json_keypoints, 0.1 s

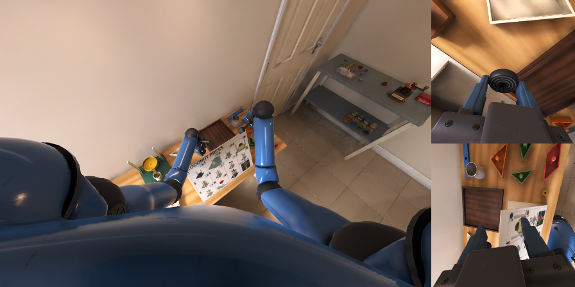R 580 -93 334, 32 8 -94, -48 -85 -24, 62. L 520 167 95, 9 -16 -98, 98 -15 12, 51. Base. Camera 96 10 962, 49 8 -87, 15 -99 0
{"right": {"points": [541.1, -102.7, 447.3, 599.6, -57.8, 344.0, 560.3, -127.5, 324.3]}, "left": {"points": [508.4, 185.3, 212.7, 554.6, 161.4, 98.9, 485.0, 171.9, 90.5]}, "base": [0.0, 0.0, 0.000]}

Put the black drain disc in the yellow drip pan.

{"right": {"points": [541.1, -102.5, 447.3, 599.6, -57.6, 344.0, 560.3, -127.3, 324.3]}, "left": {"points": [497.9, 191.3, 231.5, 551.7, 178.4, 120.4, 489.9, 180.5, 108.2]}, "base": [0.1, 0.0, 0.000]}
